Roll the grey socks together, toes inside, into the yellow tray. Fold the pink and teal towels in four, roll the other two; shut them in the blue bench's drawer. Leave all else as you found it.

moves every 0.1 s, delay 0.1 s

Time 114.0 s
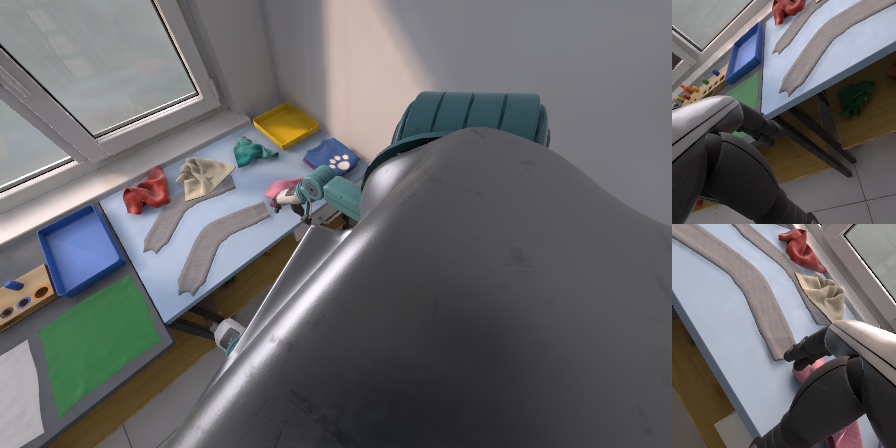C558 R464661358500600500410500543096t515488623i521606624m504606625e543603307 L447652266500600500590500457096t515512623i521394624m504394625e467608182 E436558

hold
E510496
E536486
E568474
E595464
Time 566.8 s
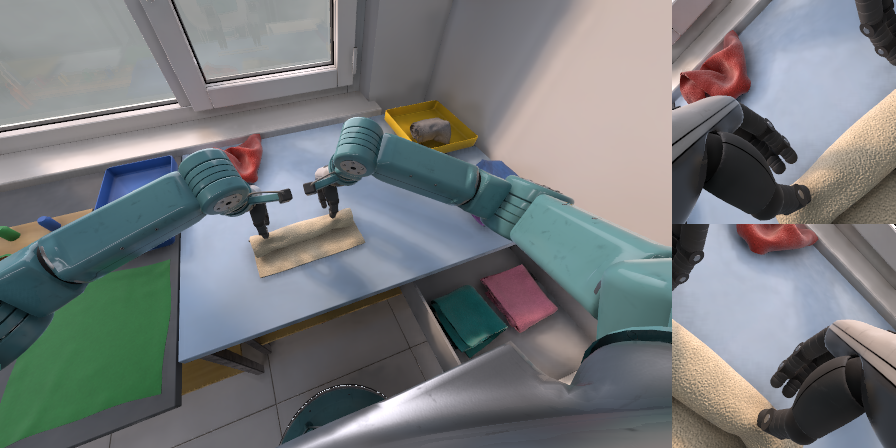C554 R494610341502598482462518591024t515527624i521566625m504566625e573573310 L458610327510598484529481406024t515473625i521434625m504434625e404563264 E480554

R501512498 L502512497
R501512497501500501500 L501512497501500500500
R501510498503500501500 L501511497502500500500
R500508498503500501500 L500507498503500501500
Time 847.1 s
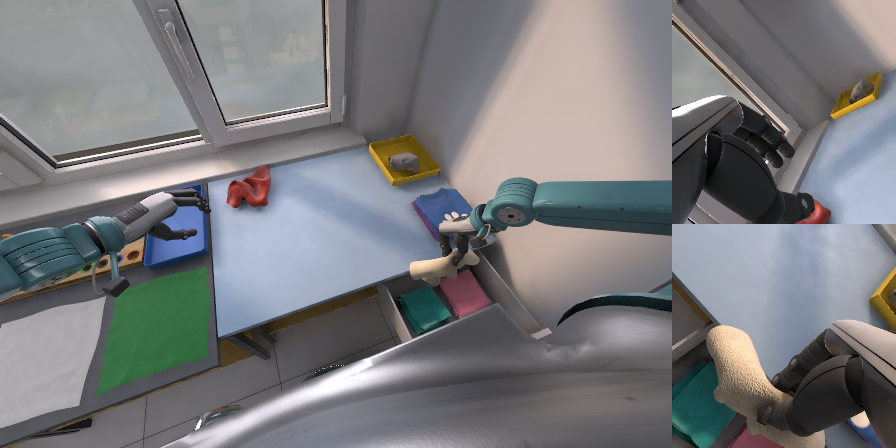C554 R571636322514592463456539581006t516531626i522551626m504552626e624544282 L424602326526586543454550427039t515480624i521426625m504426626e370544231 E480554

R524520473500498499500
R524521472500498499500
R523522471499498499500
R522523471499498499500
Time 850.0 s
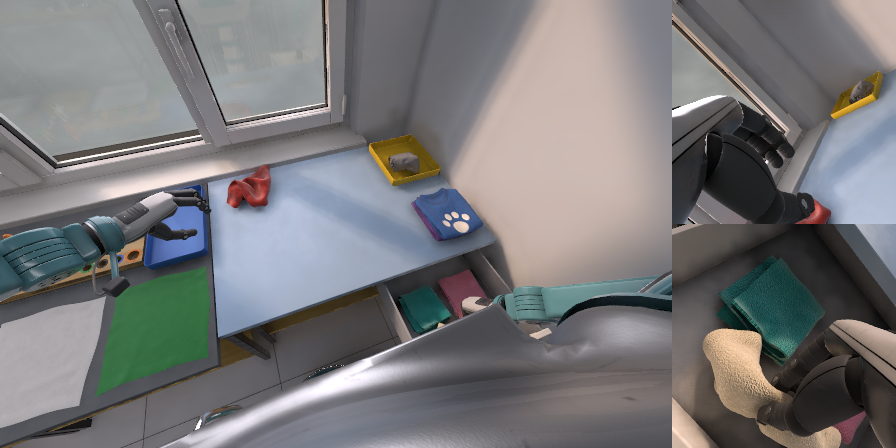C554 R595680289517591463456541580006t517531626i522551626m504552626e623560271 L424602326526587543454550427039t515480624i521426625m504426626e370544231 E480554

R499513502501502501500
R499512503502502501500
R499512503502502501500
R499512504502502501500
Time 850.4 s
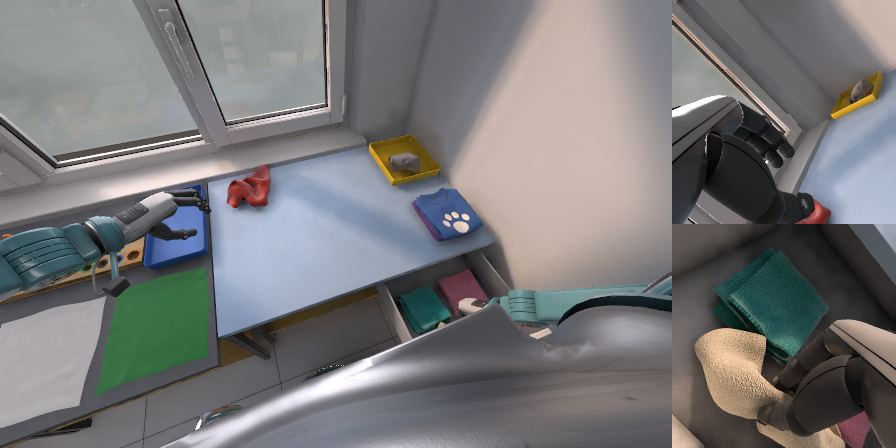C554 R594685290515592464458539582006t516531626i522551626m504552626e622565270 L424602326526587543454550427039t515480624i521426625m504426626e370544231 E480554

R499512505504503501500
R499511505505503502500
R499509502505502502500
R499507502504502502500
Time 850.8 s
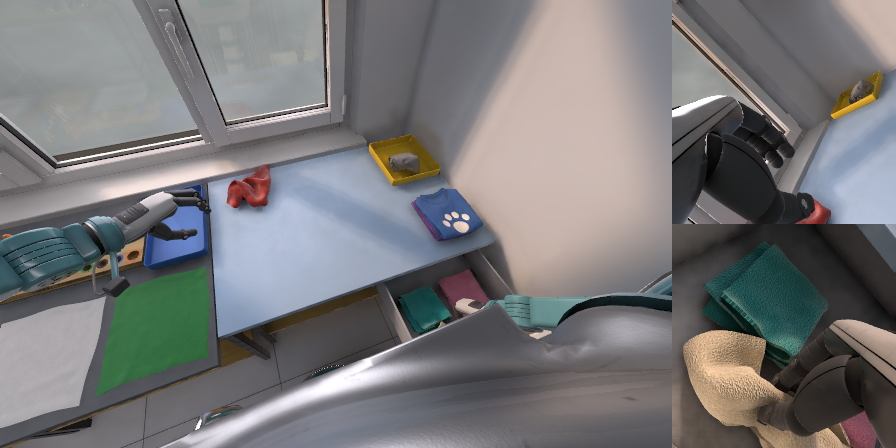C554 R593690292512594467460535585006t516531626i522551626m504552626e620571266 L424602326526587543454550427039t515480624i521426625m504426626e370544231 E480554

R500504501
hold
hold
hold
R499497500500499499500
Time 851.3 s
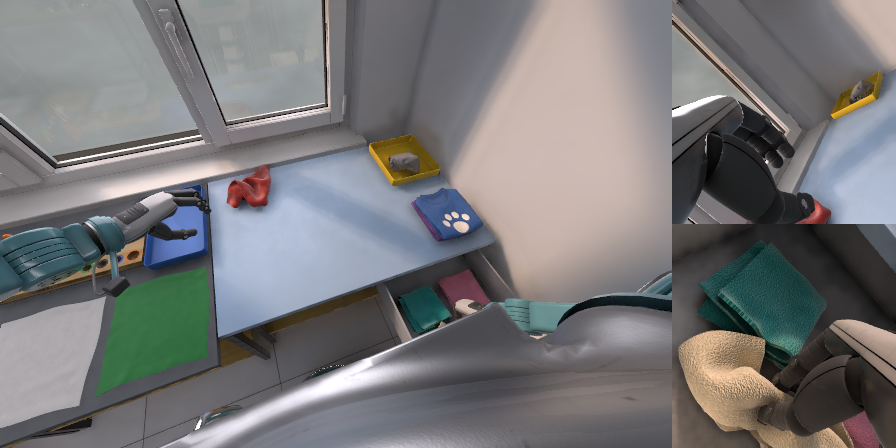C554 R593691292510595470461531587006t516531626i522551626m504552626e619573263 L424602326526587543454550427039t515480624i521426625m504426626e370544231 E480554

R499492500500498497500
R499487499499498495500
R499483498499497494500
R499481498499496494500
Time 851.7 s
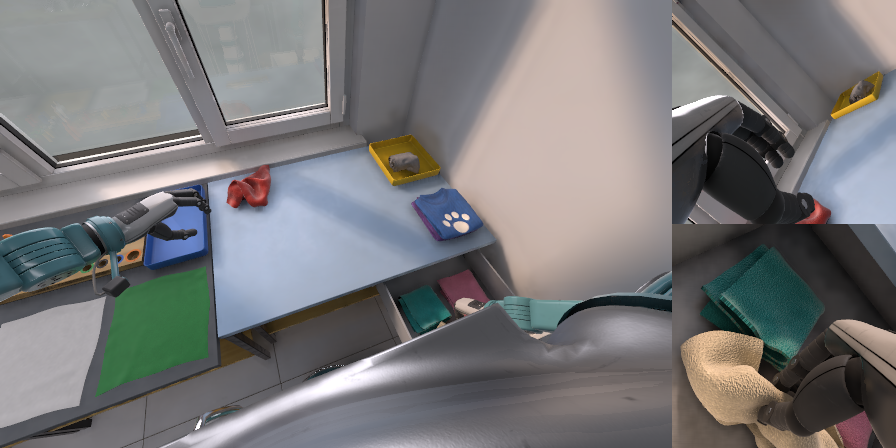C554 R593688292514594470461533586006t516531626i522551626m504552626e620571264 L424602326526587543454550427039t515480624i521426625m504426626e370544231 E480554

R498481497500496494500
R495483496501495492500
R493483495503494491500
R492483495504494490500
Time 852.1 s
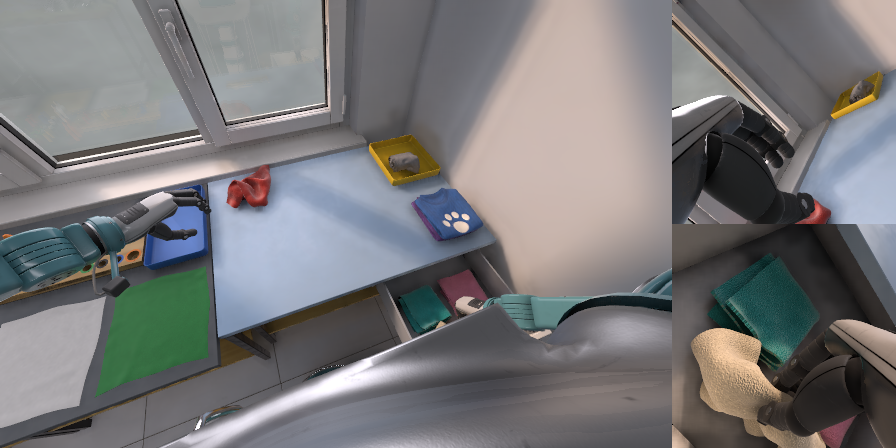C554 R592680291527592472459538583006t516531626i522551626m504552626e623565265 L424602326526587543454550427039t515480624i521426625m504426626e370544231 E480554

R491483495505494490500
R490484495505494490500
R490485494506494489500
R488487494506493488500
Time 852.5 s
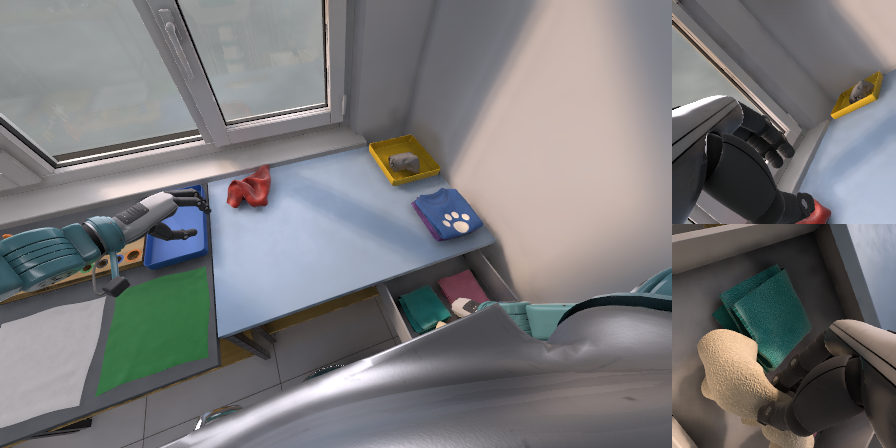C554 R589673289541589480457538582006t516531626i522551626m504552626e624564263 L424602326526587543454550427039t515480624i521426625m504426626e370544231 E480554

R487488494506494488500
R488491495506495489500
R491494496504496492500
R495497498502498496500
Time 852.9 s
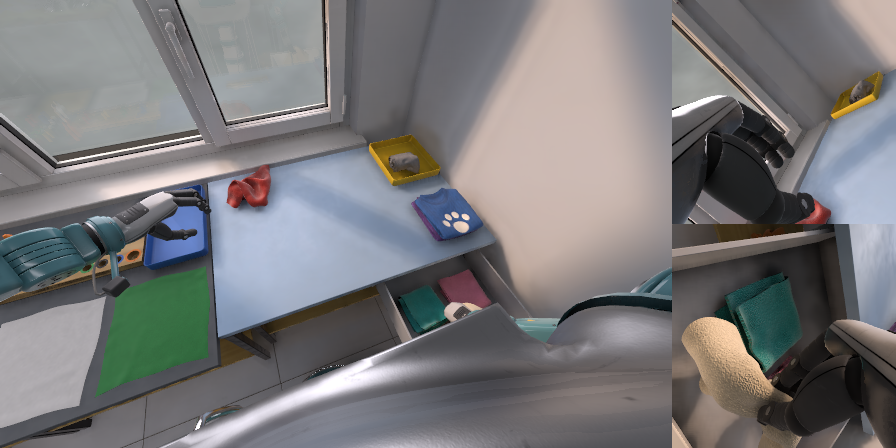C554 R585668287558581493456537582006t516531626i522551626m504552626e622570258 L424602326526587543454550427039t515480624i521426625m504426626e370544231 E480554

hold
R500500500
hold
hold
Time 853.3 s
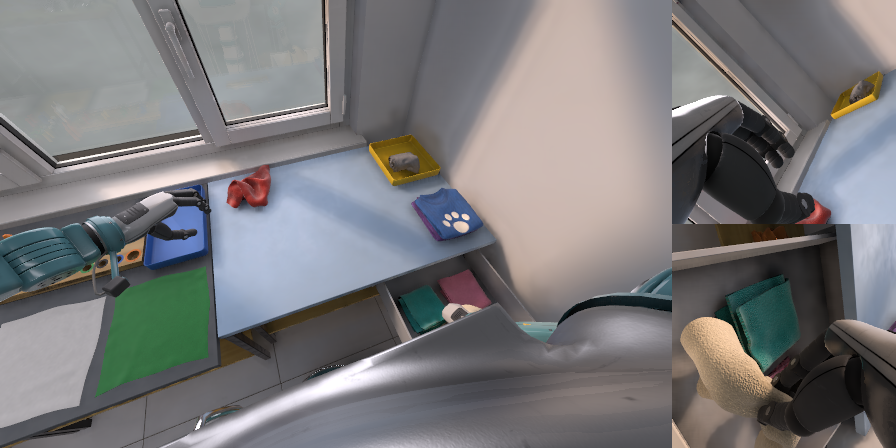C554 R584667287559580495456538582006t516531626i522551626m504552626e621571257 L424602326526587543454550427039t515480624i521426625m504426626e370544231 E480554

hold
hold
hold
hold
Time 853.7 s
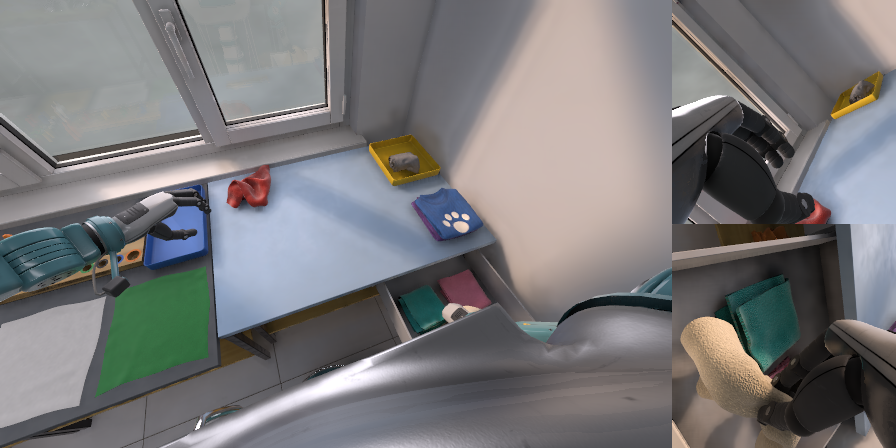C554 R584667287559580495456538582006t516531626i522551626m504552626e621571257 L424602326526587543454550427039t515480624i521426625m504426626e370544231 E480554

hold
hold
hold
hold
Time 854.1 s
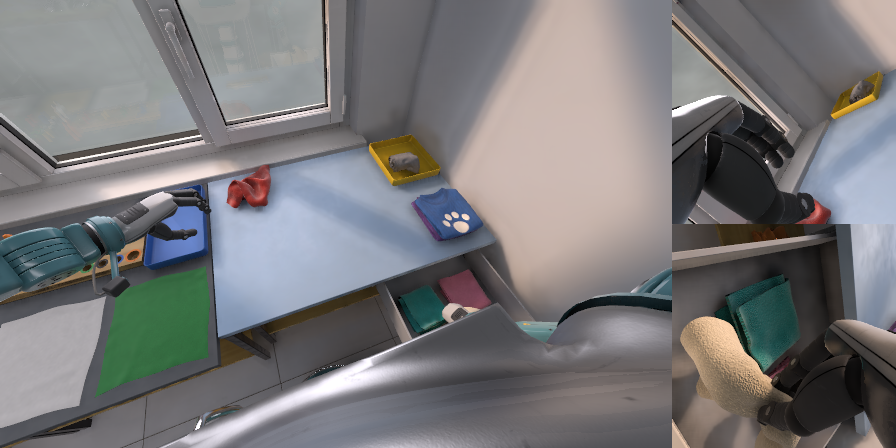C554 R584667287559580495456538582006t516531626i522551626m504552626e621571257 L424602326526587543454550427039t515480624i521426625m504426626e370544231 E480554

hold
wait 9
R501502500
R502506501
R503510501
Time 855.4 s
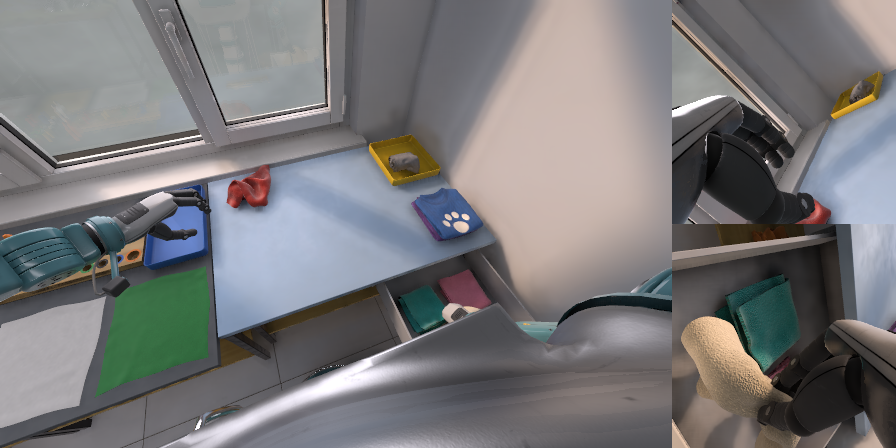C554 R584667287559580495456538582006t516531626i522551626m504552626e621571257 L424602326526587543454550427039t515480624i521426625m504426626e370544231 E480554

R503512501500501499500
R504512502
R505512502500501500500e497505502
R507511503
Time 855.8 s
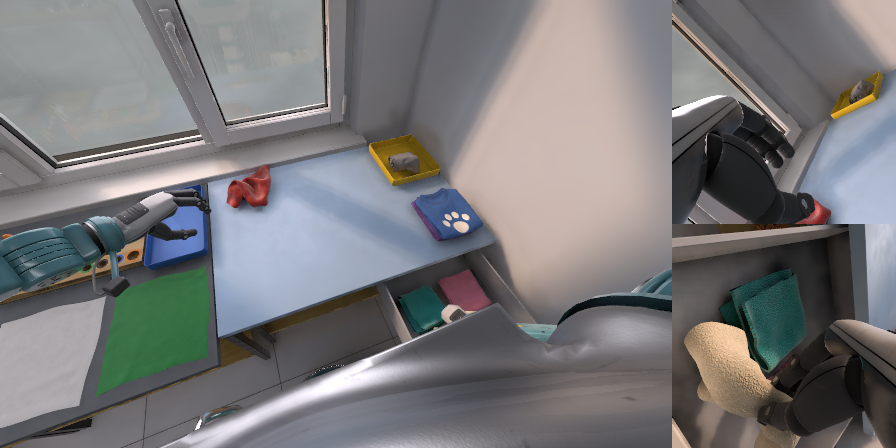C554 R585672287560580494458538582006t516531626i522551626m504552626e619574256 L424602326526587543454550427039t515480624i521426625m504426626e370544231 E480554

R508510504500501501500
R509510504500502500500
R509510504500502500500
R508510504
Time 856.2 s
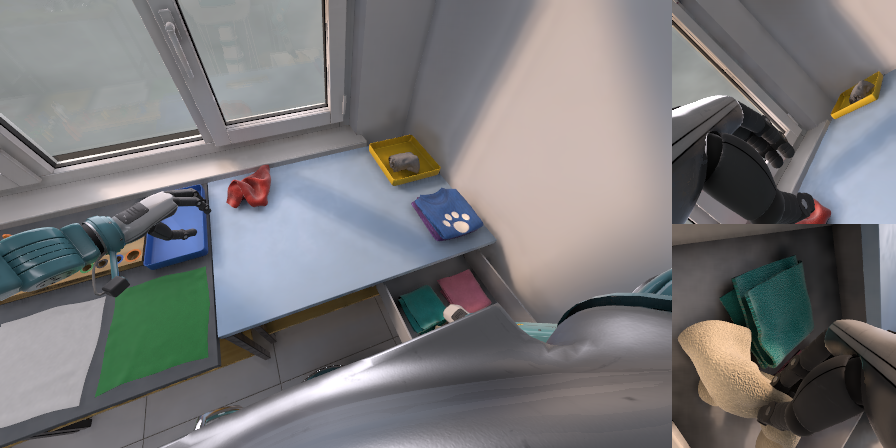C554 R589676289560580493459538583006t516531626i522551626m504552626e618575257 L424602326526587543454550427039t515480624i521426625m504426626e370544231 E480554

R508510504500502501500
R509510505500502501500
R509509505500502501500
R509509505499503502500
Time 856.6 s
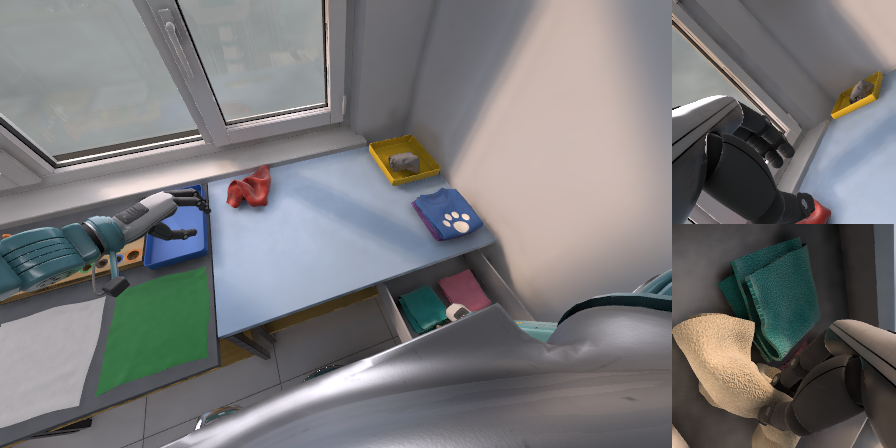C554 R592681291559580491461538584006t516531626i522551626m504552626e618576257 L424602326526587543454550427039t515480624i521426625m504426626e370544231 E480554

R509510505499503503500
R508510505499503504500
R506509504498504505500
R504507503498505507500
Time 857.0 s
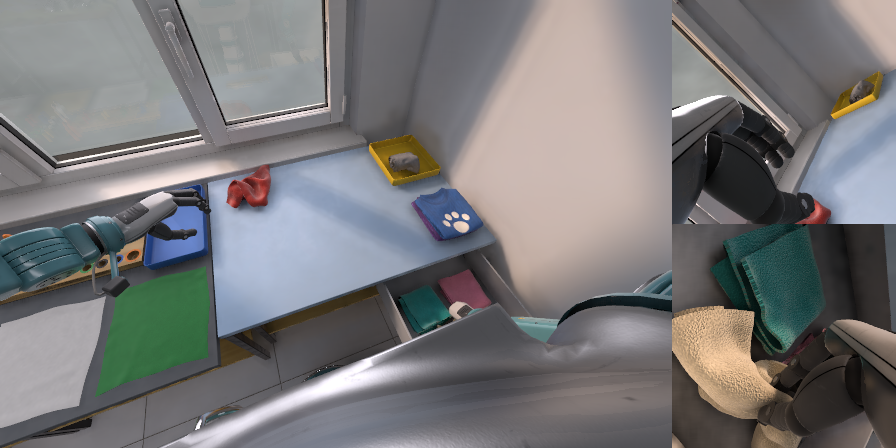C554 R596685293555583488463537585006t516531626i522551626m504552626e617577257 L424602326526587543454550427039t515480624i521426625m504426626e370544231 E480554

R502506503498505509500
R501506502497505511500
R501505502497505511500
R500504501497505511500
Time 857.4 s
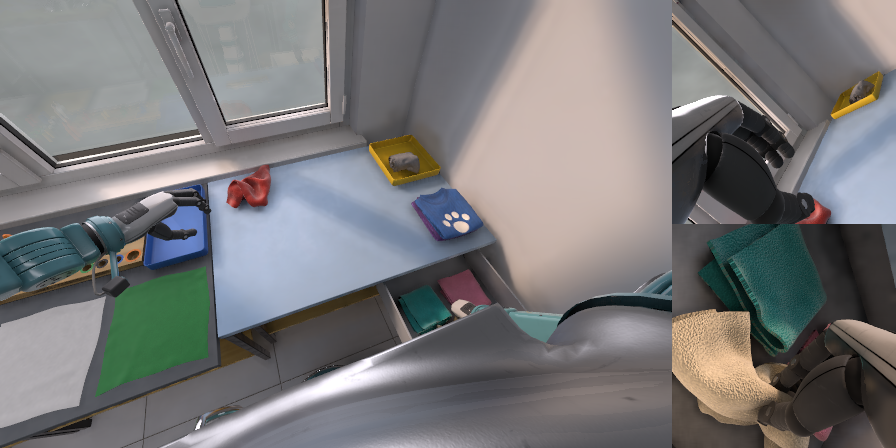C554 R597688293543588481465536586006t516531626i522551626m504552626e618576259 L424602326526587543454550427039t515480624i521426625m504426626e370544231 E480554

R499504500497505511500
R499504500498505511500
R499504500498505510500
R500503499498504508500
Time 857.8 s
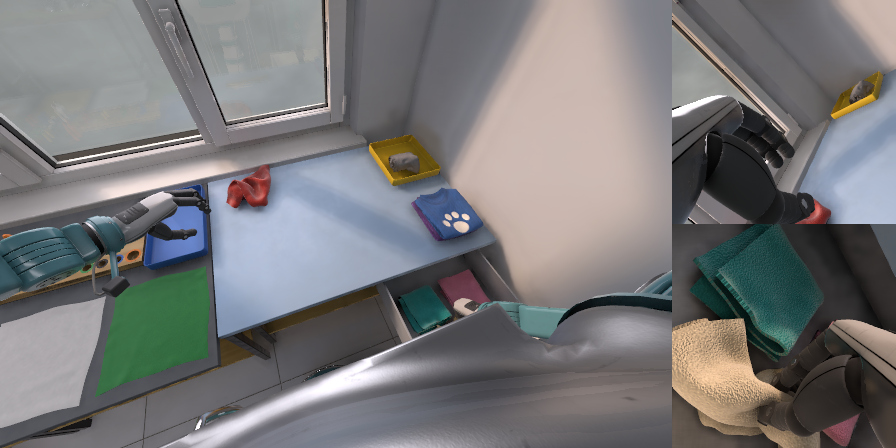C554 R596690293527593475465534588006t516531626i522551626m504552626e619574260 L424602326526587543454550427039t515480624i521426625m504426626e370544231 E480554

R499502499498502506500
R499501500499501504500
hold
hold
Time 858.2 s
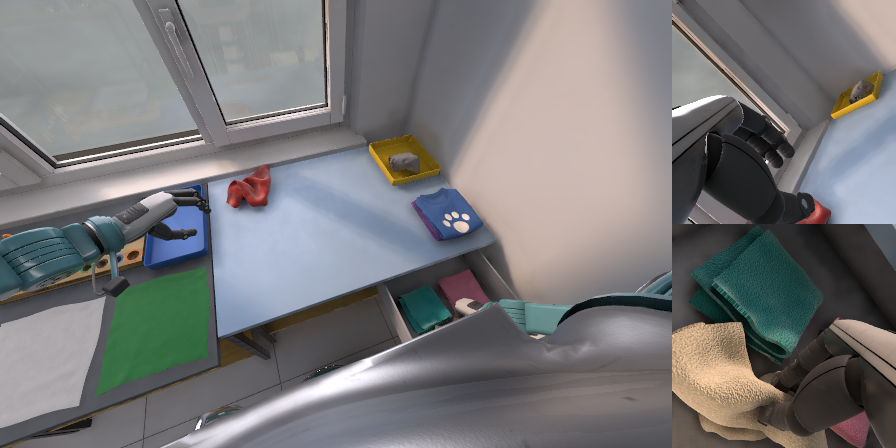C554 R595691293517594471466533588006t516531626i522551626m504552626e619574262 L424602326526587543454550427039t515480624i521426625m504426626e370544231 E480554

hold
L500501500
L500503500
R500499500e503500501 L500507501e499507501
Re506500502 L500511501e498512501
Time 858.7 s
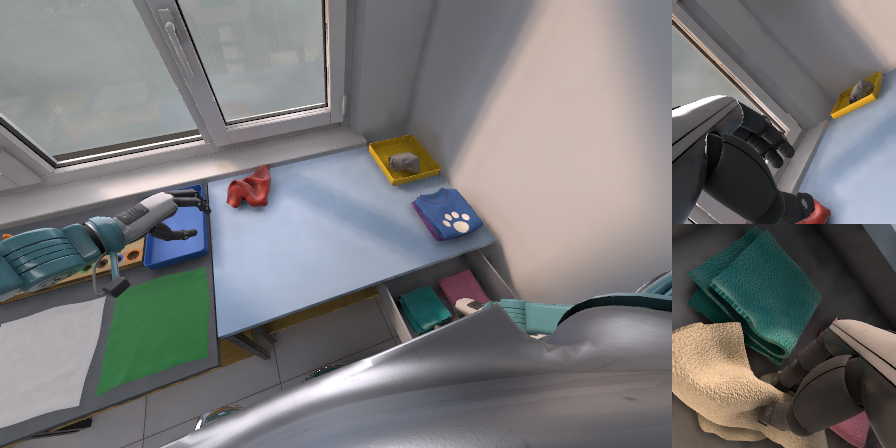C554 R595691293517594471466533588006t516531626i522551626m504552626e619574262 L424603326526587543454550427039t515480624i521426625m504426626e370544231 E480554

Re507501503 L500515500e498515500
Re507500504 L499515500e498517499
Re507500504 L500518500e497520500
Re507500505 L500520500e497522500
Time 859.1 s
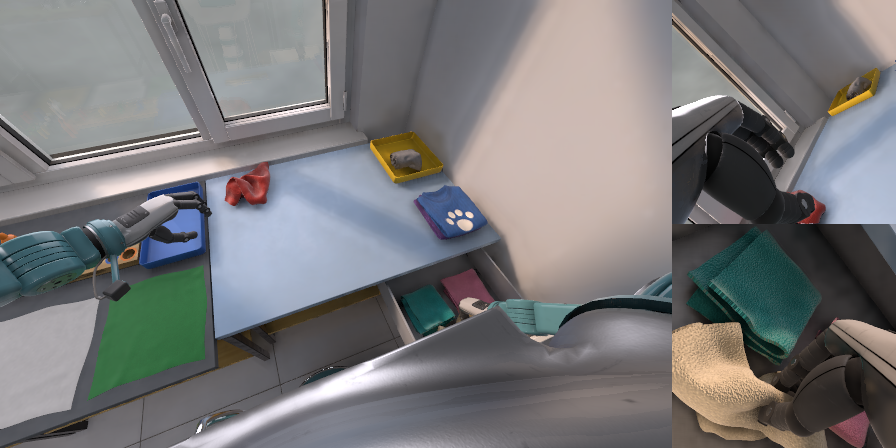C554 R596685292517594471466533588006t516531626i522551626m504552626e622568261 L425603325526587543454550427039t515480624i521426625m504426626e370544229 E480554

Re507500506 L500521500e497523500
Re506500508 L500521500e497524500
Re505499509 L500521500e497524500
Re504499510 L500519500e497523500
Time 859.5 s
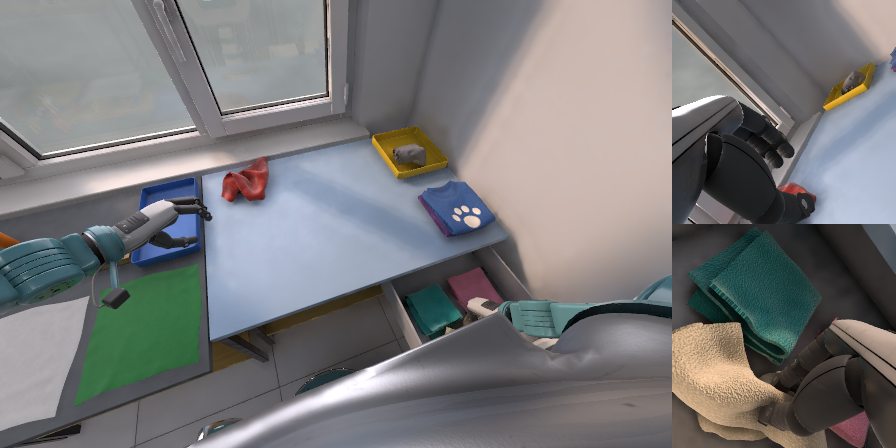C554 R597677289517594471466533588006t516531626i522551626m504552626e626560261 L426603322526587543454550427039t515480624i521426625m504426626e370546227 E480554

Re503498511 L500518500e497522500
R500501500e502498512 L500516500e497520500
Re501499511 L500514500e497516500
Re500499508 L500510500e498513500
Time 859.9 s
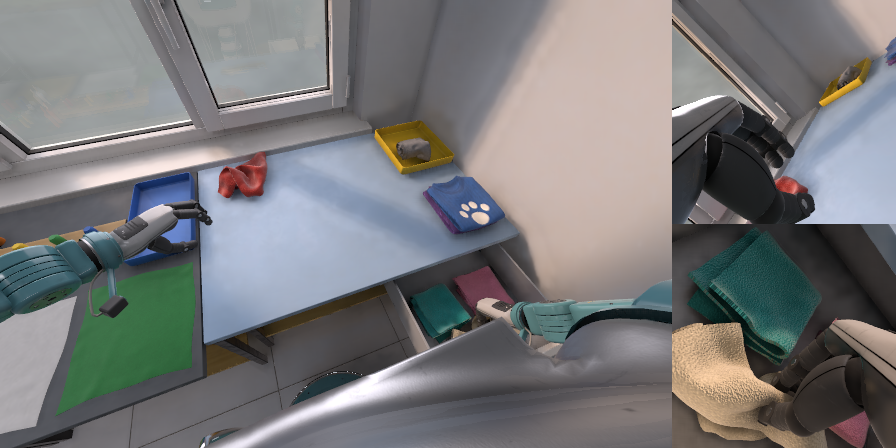C554 R598668286517594471466533588006t516531626i522551626m504552626e628551263 L427603319526587543454550427039t515480624i521426625m504426626e369547223 E480554

R500501499 L500507500e499509500
hold
hold
hold
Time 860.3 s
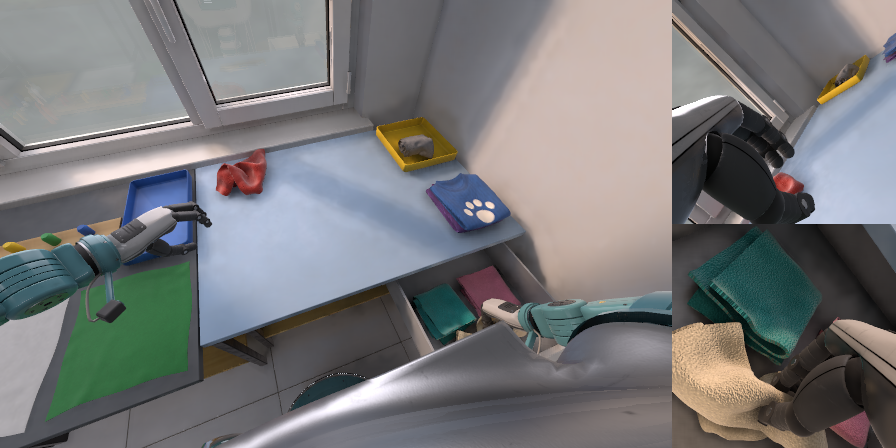C554 R598665284517594471466533588006t516531626i522551626m504552626e629547264 L427602317526586543454550427039t515480624i521426625m504426626e369547222 E480554

hold
R499500501 B500500498
R498500503500499500500 B500500496
R497501504 B500500495
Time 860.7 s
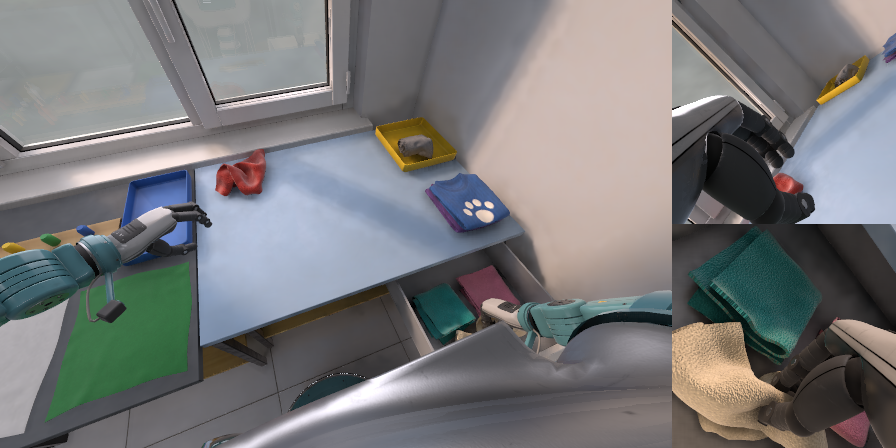C554 R598665284517594471466533588006t516531626i522551626m504552626e629547264 L427602317526586543454550427039t515480624i521426625m504426626e369547222 E480554

R496501505500498500500 B500500493
R495500505500498500500 B500500491
R494500507500498500500 B500500490
R493500508500498500500 B500500489
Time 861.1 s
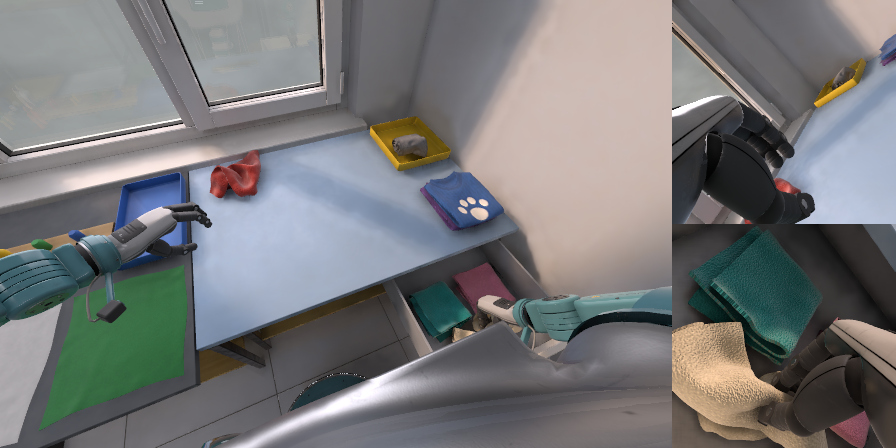C554 R596665286518594472463533587006t516531626i522551626m504552626e628547266 L427602317526587543454550427039t515480624i521426625m504426626e369547221 E480554

R492500509500497500500 B500500487
R492501509500497500500 B500500485
R491501511500497500500 B500500483
R489500511500496501500 B500500482
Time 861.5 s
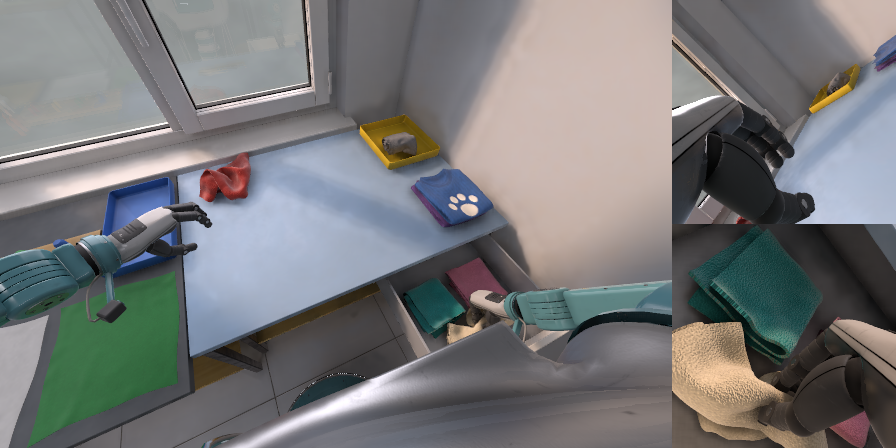C554 R593665290519594472461533586006t516531626i522551626m504552626e628549267 L427602317526587543454550427039t515480624i521426625m504426626e369547222 E480554

R488500512500496501500 B500500482
R488500512500496500500 B500500481
R487500512501496500500 B500500479
R486500513501495500500 B500500478
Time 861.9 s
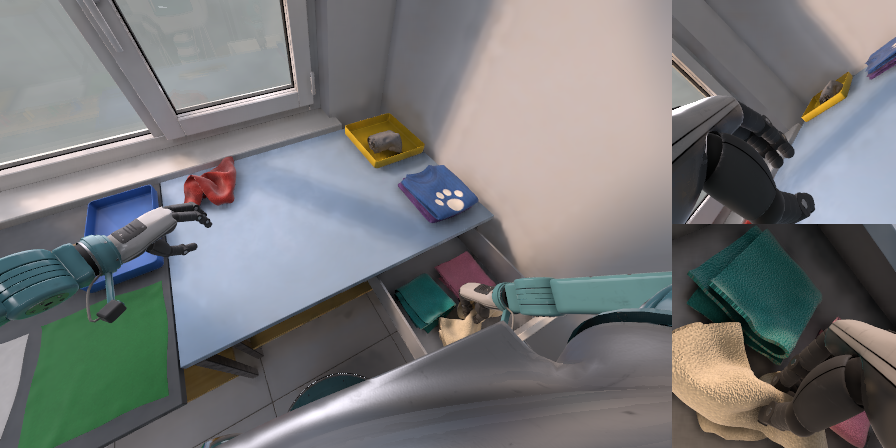C554 R588665295521594474455533583006t516531626i522551626m504552626e626552270 L427602317526587543454550427039t515480624i521426625m504426626e369547221 E480554

R485501513500495500500 B500500478
R485501513500495500500 B500500478
R484500513500495501500 B500500477
R484500513500495500500 B500500476
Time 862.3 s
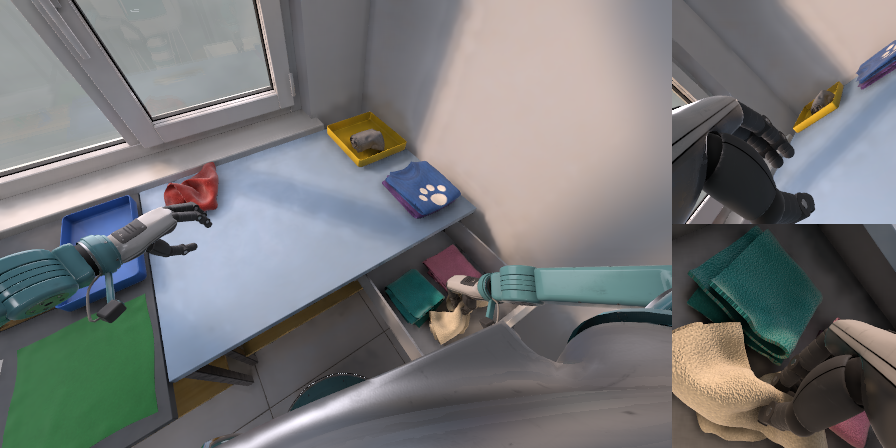C554 R582665301523594476449533580006t516531626i522551626m504552626e625557270 L427602317526587543454550427039t515480624i521426625m504426626e369547221 E480554

R484500513500495500500 B500500476
R483500512500495500500 B500500476
R483500511500495500500 B500500477
R483500511500495501500 B500500477
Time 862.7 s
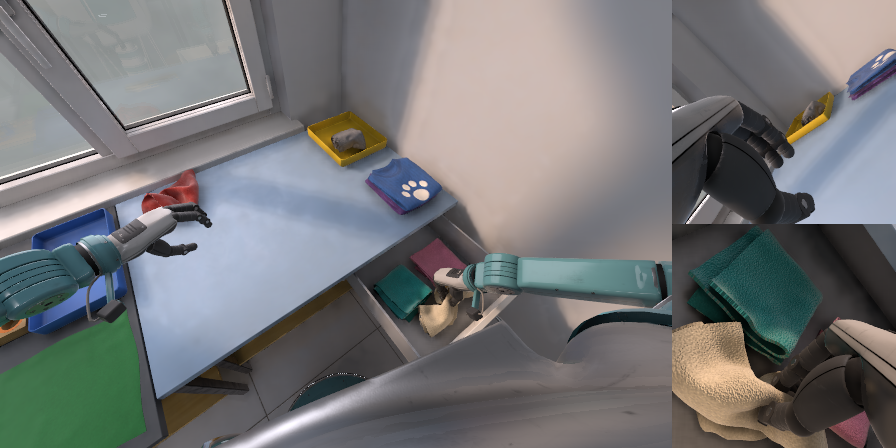C554 R575665306525594477443533575006t516531626i522551626m504552626e622562272 L427602317526587543454550427039t515480624i521426625m504426626e369547221 E480554

R483501511500495501500 B500500477
R483501511500495500500 B500500477
R484500510500496500500 B500500478
R484500509500496500500 B500500479
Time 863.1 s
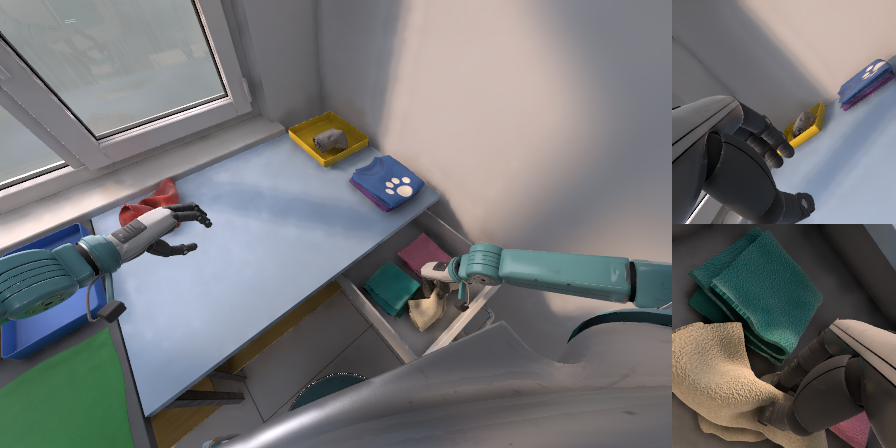C554 R567665311526594479438533571006t516531626i522551626m504552626e619568273 L427602317526587543454550427039t515480624i521426625m504426626e369547221 E480554

R484500508500496500500 B500500480
R485500508500496500500 B500500480
R486500508500496500500 B500500481
R487500507501496500500 B500500483
